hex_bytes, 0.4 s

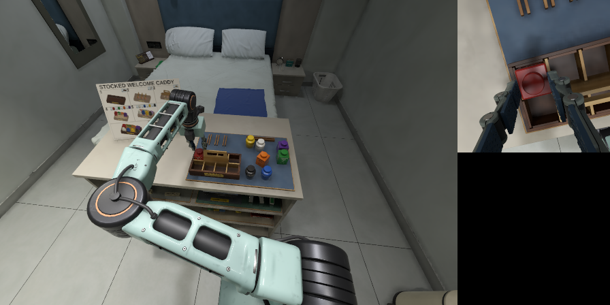R -139 580 524, 2 98 18, 99 0 -11, 40. Base. Camera 1480, 0 76 64, 100 0 0

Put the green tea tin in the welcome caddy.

8A0BE97358087F07CB97D800800800
